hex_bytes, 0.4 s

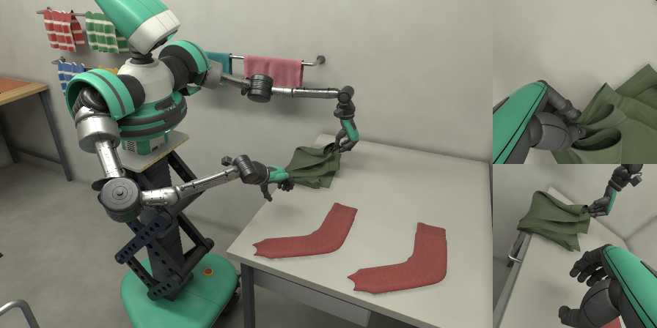R 69 684 999, 18 97 19, 65 -26 72, 45, tips 15 17 124, 21 77 125, 4 77 125, -13 77 122, -28 79 109. L 331 691 1290, -45 86 24, -76 -51 40, 0, tips 16 -40 125, 23 -54 127, 1 -51 125, -13 -47 122, -28 -49 109. Base. Camera 976, -2 50 87, 100 4 0

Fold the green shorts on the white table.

8008008008008008008838008008008008008008008008008008008008008008007E469585A7F48167EAFFF800800800800800800800800800800800800800800800800800800
